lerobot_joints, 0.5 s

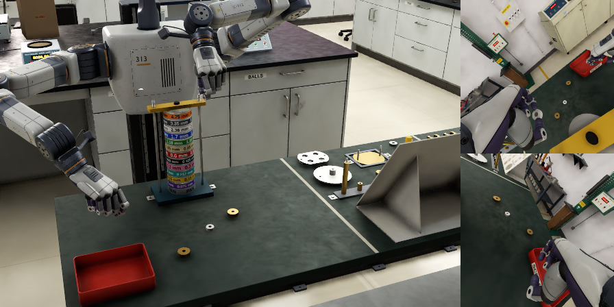R joints 91 53 -100 86 107 -44 -25, 629 -238 101, 2 3 -100, 65 76 4, 19, tips 17 24 106, 17 71 108, 6 44 75, -10 40 66, -21 39 59. L joints 131 33 -102 119 85 -79 85, 479 64 318, 4 0 -100, -100 2 -4, 8, tips 18 -30 106, 18 -61 108, 6 -44 68, -10 -42 60, -21 -40 55. Torso joints 599. Base. Camera 1772 -300 800, -85 29 -43, 32 95 -1
{"right_j1.pos": 91.3, "right_j2.pos": 53.1, "right_j3.pos": -100.1, "right_j4.pos": 85.5, "right_j5.pos": 107.2, "right_j6.pos": -44.3, "right_j7.pos": -24.7, "right_grip.pos": 19, "right_thumb_x.pos": 16.7, "right_thumb_y.pos": 23.7, "right_thumb_z.pos": 106.1, "right_index_x.pos": 16.9, "right_index_y.pos": 71.0, "right_index_z.pos": 107.5, "right_middle_x.pos": 6.1, "right_middle_y.pos": 43.7, "right_middle_z.pos": 74.7, "right_ring_x.pos": -9.8, "right_ring_y.pos": 40.1, "right_ring_z.pos": 66.4, "right_little_x.pos": -21.3, "right_little_y.pos": 38.6, "right_little_z.pos": 59.4, "left_j1.pos": 130.8, "left_j2.pos": 33.1, "left_j3.pos": -102.2, "left_j4.pos": 119.1, "left_j5.pos": 85.3, "left_j6.pos": -78.6, "left_j7.pos": 85.4, "left_grip.pos": 9, "left_thumb_x.pos": 17.8, "left_thumb_y.pos": -29.6, "left_thumb_z.pos": 106.1, "left_index_x.pos": 18.4, "left_index_y.pos": -61.4, "left_index_z.pos": 108.1, "left_middle_x.pos": 6.4, "left_middle_y.pos": -44.4, "left_middle_z.pos": 67.8, "left_ring_x.pos": -9.8, "left_ring_y.pos": -41.6, "left_ring_z.pos": 60.3, "left_little_x.pos": -21.1, "left_little_y.pos": -39.9, "left_little_z.pos": 54.7, "t1.pos": 599.1, "forward.pos": 0.0, "left.pos": 0.0, "turn_left.pos": 0.0}

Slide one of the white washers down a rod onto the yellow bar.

{"right_j1.pos": 90.2, "right_j2.pos": 52.8, "right_j3.pos": -100.3, "right_j4.pos": 84.9, "right_j5.pos": 107.1, "right_j6.pos": -43.5, "right_j7.pos": -25.8, "right_grip.pos": 20, "right_thumb_x.pos": 16.8, "right_thumb_y.pos": 23.1, "right_thumb_z.pos": 106.1, "right_index_x.pos": 16.8, "right_index_y.pos": 70.9, "right_index_z.pos": 108.2, "right_middle_x.pos": 6.1, "right_middle_y.pos": 43.8, "right_middle_z.pos": 74.1, "right_ring_x.pos": -9.8, "right_ring_y.pos": 40.4, "right_ring_z.pos": 65.9, "right_little_x.pos": -21.0, "right_little_y.pos": 38.6, "right_little_z.pos": 59.3, "left_j1.pos": 136.8, "left_j2.pos": 34.2, "left_j3.pos": -97.6, "left_j4.pos": 127.5, "left_j5.pos": 93.2, "left_j6.pos": -84.1, "left_j7.pos": 93.3, "left_grip.pos": 6, "left_thumb_x.pos": 17.7, "left_thumb_y.pos": -31.0, "left_thumb_z.pos": 105.5, "left_index_x.pos": 18.8, "left_index_y.pos": -58.6, "left_index_z.pos": 107.1, "left_middle_x.pos": 6.5, "left_middle_y.pos": -44.4, "left_middle_z.pos": 67.0, "left_ring_x.pos": -10.0, "left_ring_y.pos": -41.7, "left_ring_z.pos": 59.4, "left_little_x.pos": -21.1, "left_little_y.pos": -40.3, "left_little_z.pos": 54.3, "t1.pos": 599.8, "forward.pos": 0.0, "left.pos": 0.1, "turn_left.pos": 0.0}
